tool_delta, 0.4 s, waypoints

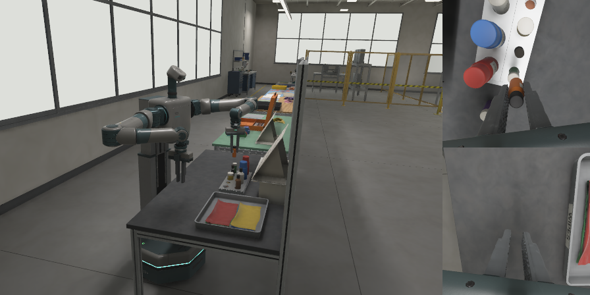R -202 674 1588, -1 100 0, 91 1 -41, 20. L 110 642 2054, 0 100 1, -99 1 -13, 25. Base. Camera 832, 1 29 96, 100 -3 0

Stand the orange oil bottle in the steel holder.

R500500500 L639557523500501533494 B500500500
